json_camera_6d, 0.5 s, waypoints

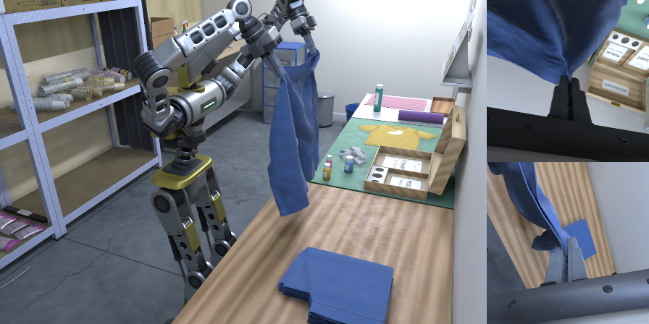R 104 -261 1193, 56 75 35, 72 -23 -65, 3. L 251 -398 1467, 41 91 8, 43 -26 87, 3. Base. Camera 893, -3 -90 -44
{"right": {"position": [0.104, -0.261, 1.193], "rotation": [0.408, -0.616, 0.674, 0.723, -0.233, -0.651], "gripper": 0.003}, "left": {"position": [0.251, -0.398, 1.467], "rotation": [-0.809, 0.319, 0.495, 0.426, -0.264, 0.866], "gripper": 0.003}, "base": [0.000, 0.000, 0.000]}

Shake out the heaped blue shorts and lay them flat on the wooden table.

{"right": {"position": [0.086, -0.238, 1.214], "rotation": [0.407, -0.614, 0.676, 0.732, -0.224, -0.643], "gripper": 0.000}, "left": {"position": [0.232, -0.375, 1.488], "rotation": [-0.810, 0.316, 0.493, 0.423, -0.268, 0.866], "gripper": 0.000}, "base": [0.000, 0.000, 0.000]}
